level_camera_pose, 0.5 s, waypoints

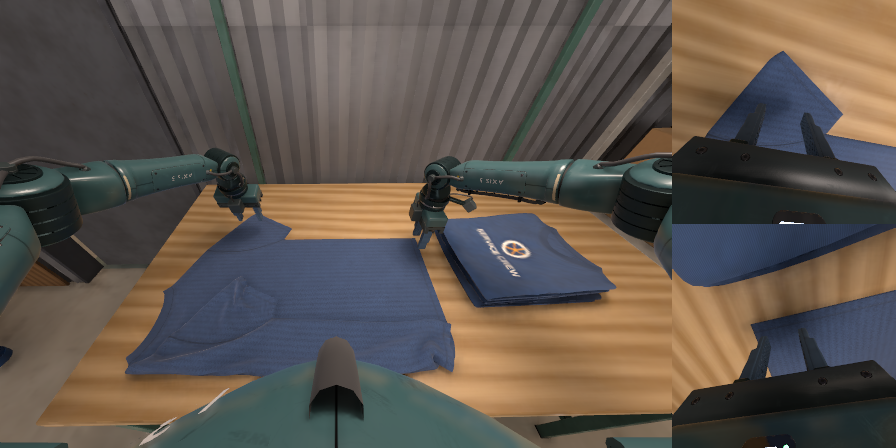R 237 469 445, 0 100 0, 1 0 -100, 40. L -264 459 528, 0 97 24, 100 0 1, 50. Base. Head 0 43. Camera 1329, 0 68 73, 100 0 0
R559617361500600500501500400040 L434615382500597524600500501050 B500500500 E500500

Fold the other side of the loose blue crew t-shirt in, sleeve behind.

R559623367500600500501500400040 L434623392500594534600500501050
